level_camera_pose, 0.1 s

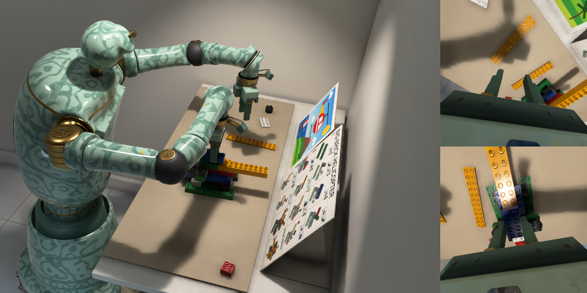R 50 951 1214, 1 100 0, -18 0 -98, 30. L 151 920 1425, 1 100 0, 26 0 -97, 43. Base. Camera 1084, 4 60 80, 100 -7 0
R513738554501600500482500402030 L538730606501600500526500403043 B500500500

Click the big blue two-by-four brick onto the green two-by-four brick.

R512739553501600499482500402000
